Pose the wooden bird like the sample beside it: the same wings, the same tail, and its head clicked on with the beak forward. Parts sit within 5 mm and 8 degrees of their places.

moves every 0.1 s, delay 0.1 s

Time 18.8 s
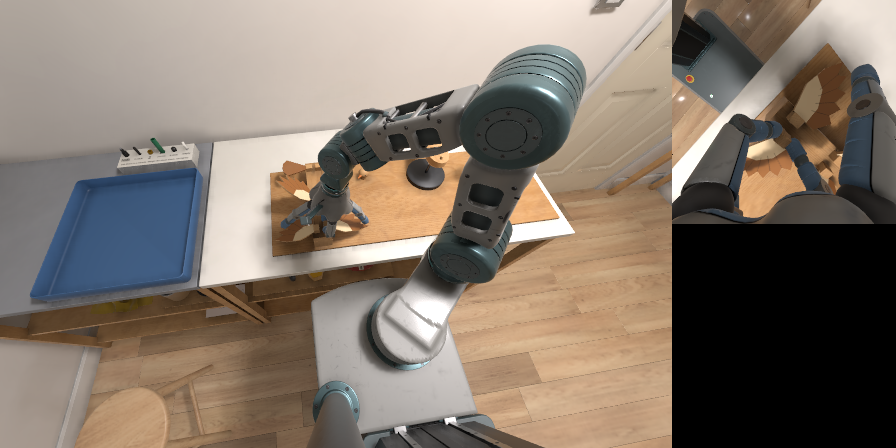C561 R493653338485599498486500599014t500483656i610500649m500517656r389500649e550543309 E492561

R532478520512501510500t500515492i494500504m500477487r506500504
R539478525514501509500t500516491m500476485
R541479527515502506500t500517491i496500502m500474484r504500502
R541481528514502504500i500500499r501500500
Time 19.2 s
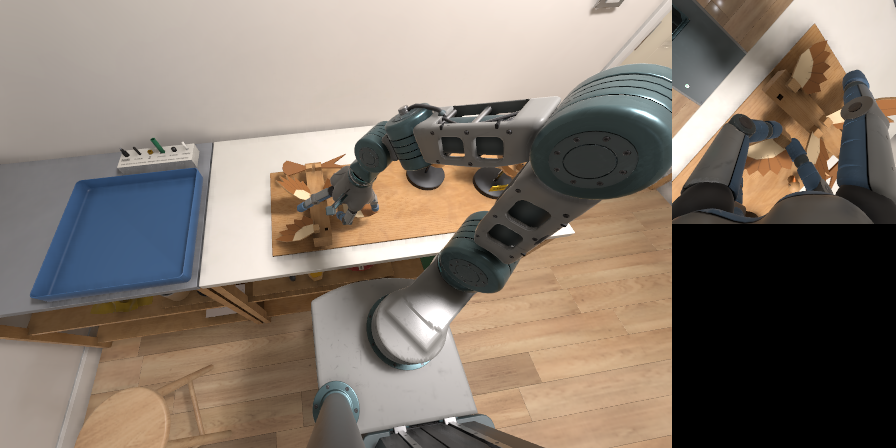C561 R504644346472595514488482598014t500484656i603500654m500516656r396500653e566541297 E492561

R542482529513502501500t500517490i501500499m500473483r499500499
R542483529512502499500i498500501r501500500
R541484529511503497500i495500502r503500501
R541484529509503495500
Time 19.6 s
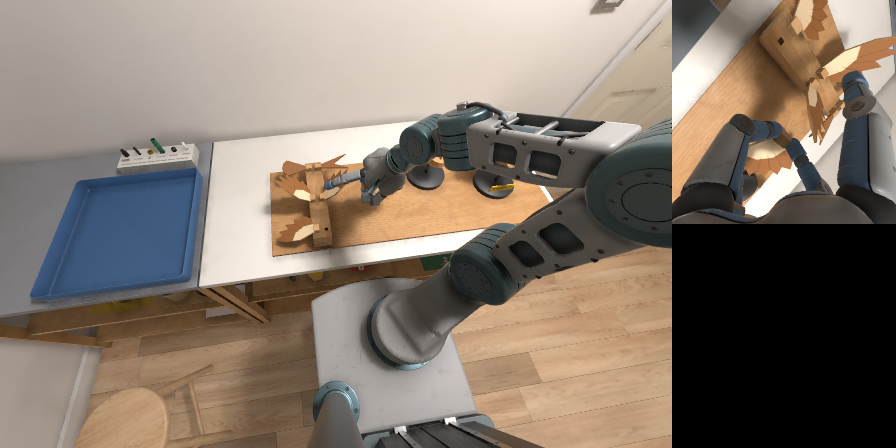C561 R521637358470590532491464593013t500484656i602500654m500516656r397500654e574541285 E492561

R542485529507502494500t500517491r504500502
R542486530504502493500
R542487531502502492500
R542488531499502492500e498499517
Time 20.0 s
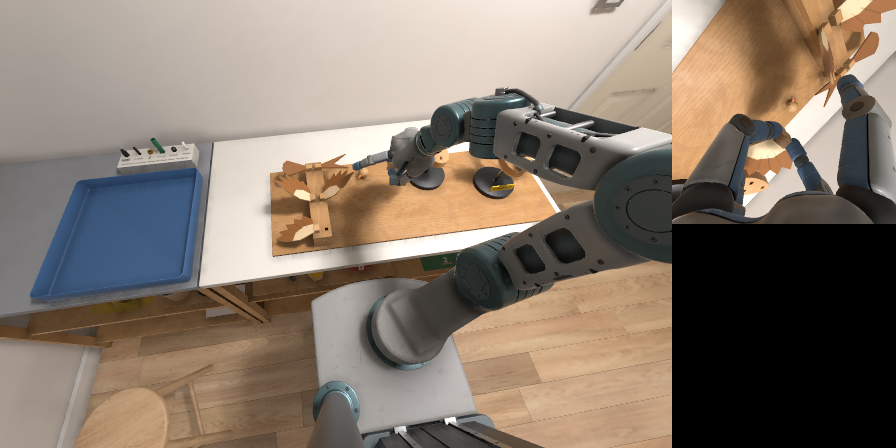C561 R539630371478588542491455589013t500484656i597500656m500516656r402500656e574541282 E492561

R543489531496502492500e500501525
R543491531492501493500
R542493533489501494500
R541497533486501496500
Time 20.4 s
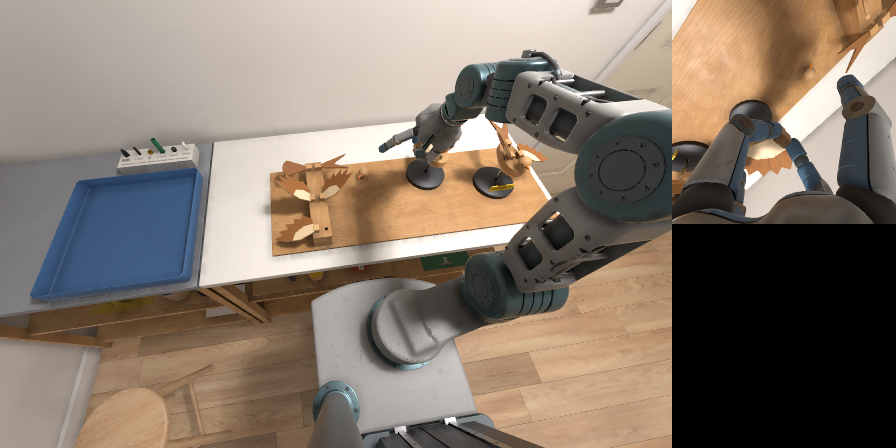C561 R554626382487591539488460591013t500484656i597500656m500516656r403500656e573542292 E492561

R541501531484500497500
R537506529483499499500
R530513525483499501500
R522518518486500501500
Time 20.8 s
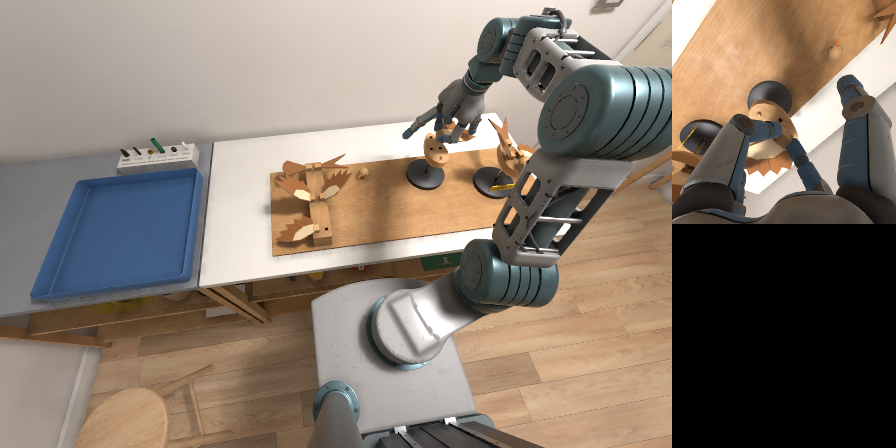C561 R573626395491598515486484598013t500484656i597500656m500516656r403500656e575547315 E492561

R514521511489500501500
R506516505494500500500
R502508502498500500500
hold
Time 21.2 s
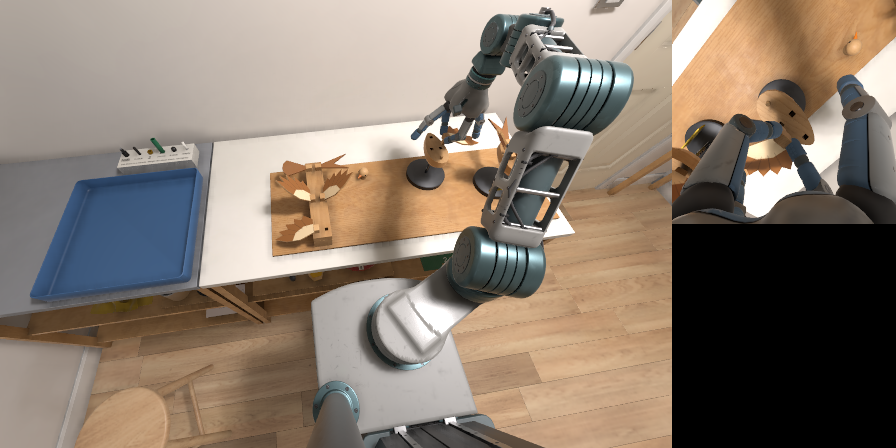C561 R580634400490599498486500599013t500484656i597500656m500516656r403500656e578555332 E492561

hold
hold
R498502500501500498500
R498504499502500497500
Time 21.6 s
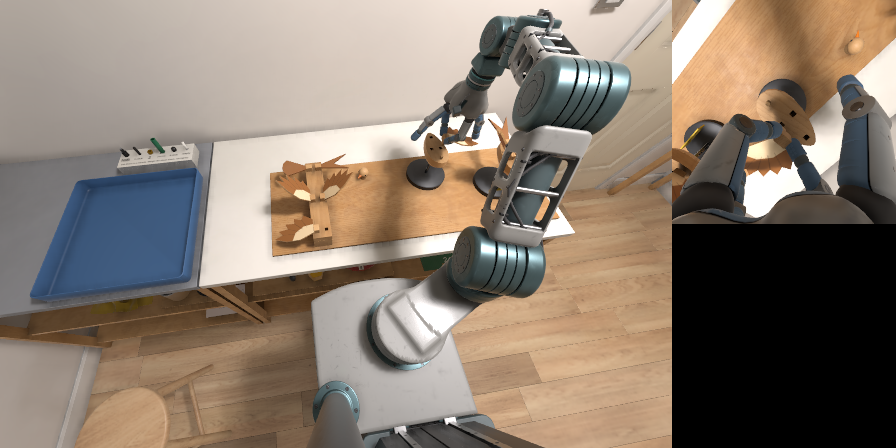C561 R580634400490599498486500599013t500484656i597500656m500516656r403500656e578555332 E492561

R499505499
R500506499
R500507500
R500508500
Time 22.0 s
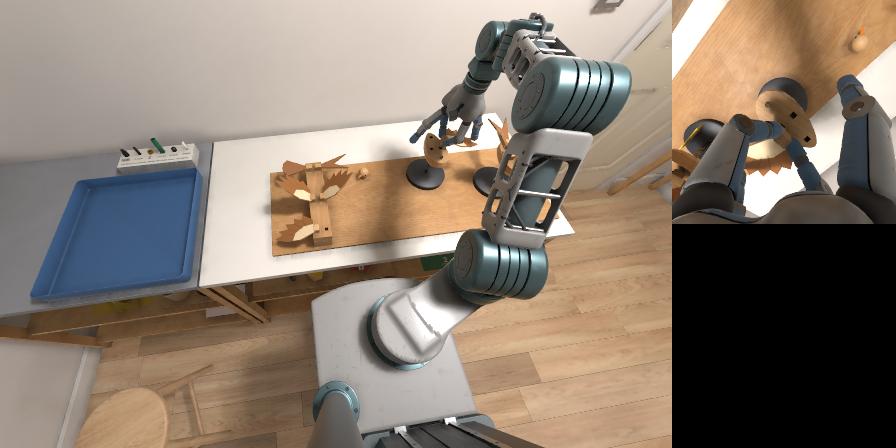C561 R580636400492600500486499599013t500484656i597500656m500516656r403500656e577555331 E492561

R500505500
hold
hold
R500504500501500500500
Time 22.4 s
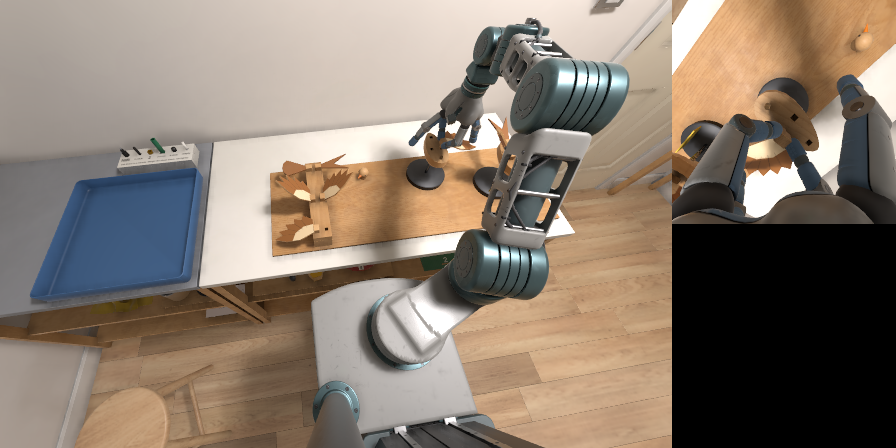C561 R580638400492600500486499599013t500484656i597500656m500516656r403500656e577555331 E492561

R500508500
R500509500
R500507501t500516491m500472482
R500504500
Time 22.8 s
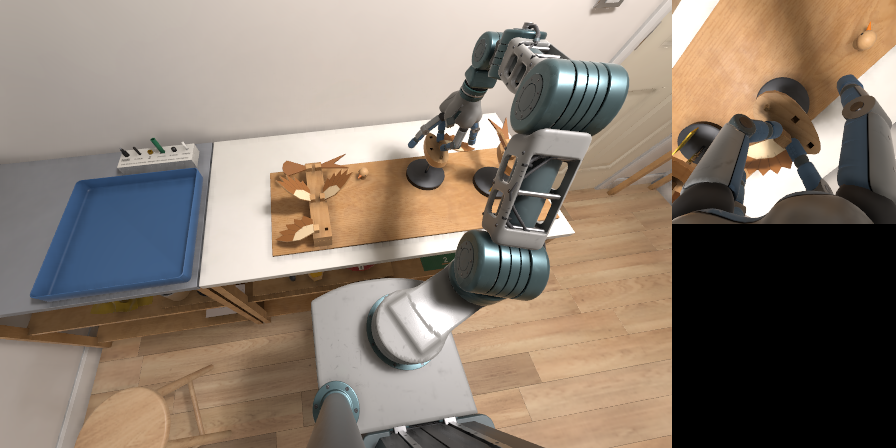C561 R580641400492600501486498599013t500484656i597500656m500516656r403500656e577555331 E492561

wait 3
Rt500508496m500485492
Rt500499500m500499500
Rt500498500m500502500
Rt500496500m500504500
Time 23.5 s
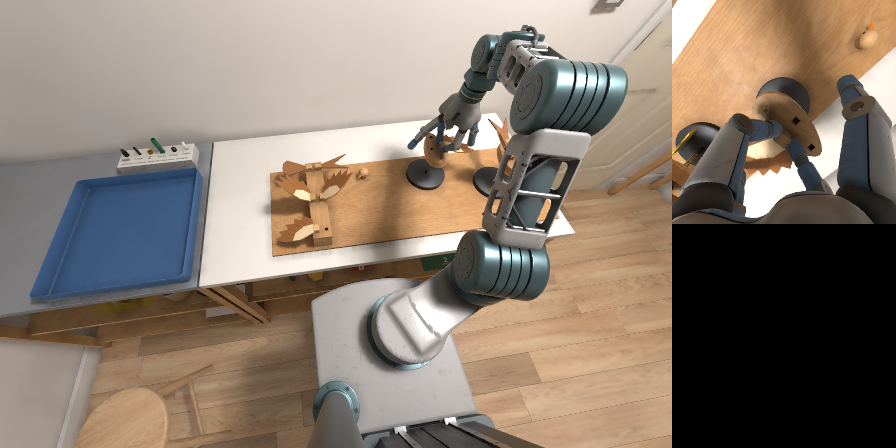C561 R580642400492600501486498599016t500482656i597500656m500517657r403500656e578556331 E492561

R500501500m500504500
Rt500497500i502500499m500503500r498500499
Ri510500495m500503500r490500495
hold
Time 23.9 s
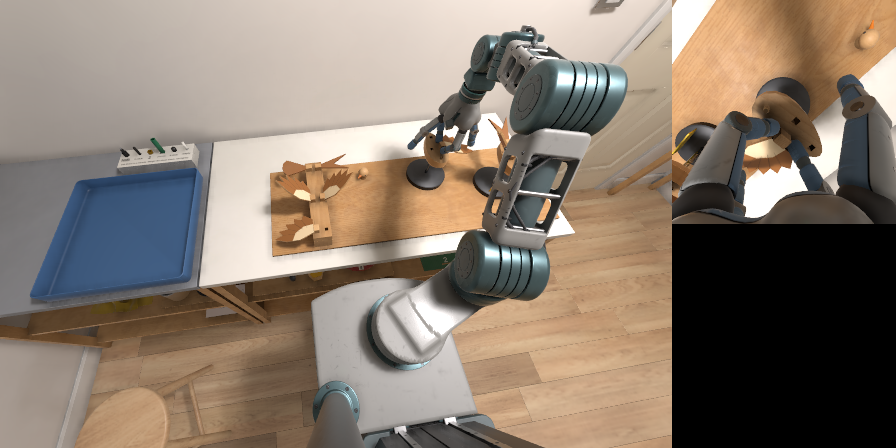C561 R580642400492600501486498599024t500478656i598500655m500521657r402500656e578556331 E492561

R500494500
R500483500
R491477499503500500500t500499500i508500495m500501500r492500494
R476477498508500501500t500498501i512500492r489500492
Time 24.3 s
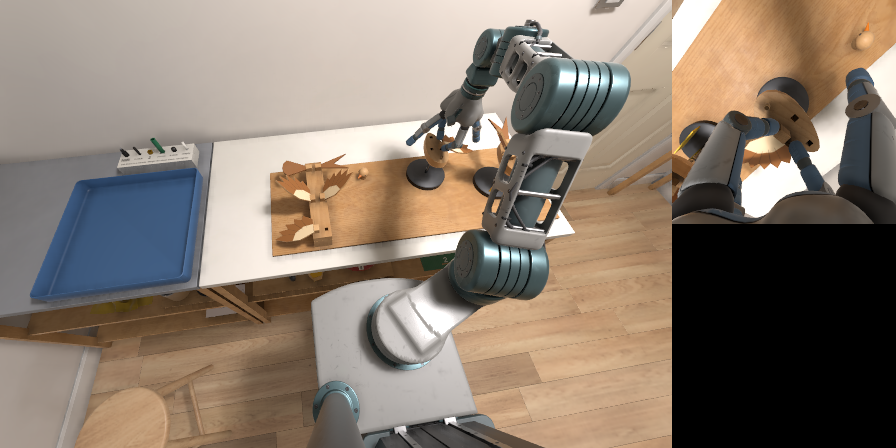C561 R580638400492600501486498599026t500478656i607500651m500523657r393500651e577555331 E492561

R461484496511500502500i513500491m500501501r487500491
R451493495511500504500i511500492r490500492
R445500495510500505500i507500494r493500494
R443503496508500505500r496500496e488494484
